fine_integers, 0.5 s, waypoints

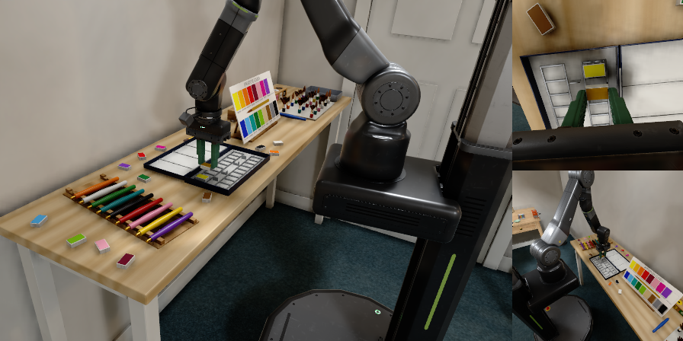R 478 5 47, 0 0 -100, 99 -16 0, 31. Base. Camera 98 857 497, 24 -86 -45, -95 -31 7
47835,459,4708,-23884,-20389,-54,3059,0,0,0

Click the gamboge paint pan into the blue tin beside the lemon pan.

47816,454,4242,-23788,-20477,-53,59,-3,-2,-1
